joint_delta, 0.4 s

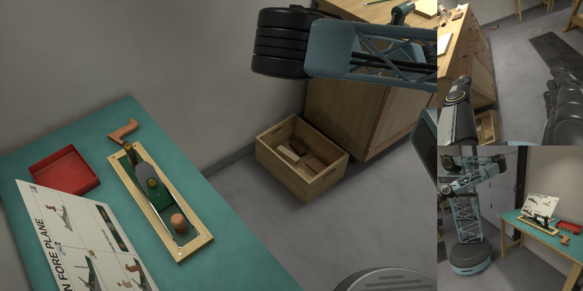R joints -70 88 -55 138 -33 -11 -107, 516 -134 201, 34 -76 -55, -94 -24 -25, 152, tips 0 -92 176, 30 90 178, 0 90 178, -30 90 178. Torso joints 730. Base. Camera -279 580 923, 66 2 -75, -6 -100 -8

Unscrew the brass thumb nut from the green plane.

R499499502498500504501500i500500500m500500500r500500500 B620513629
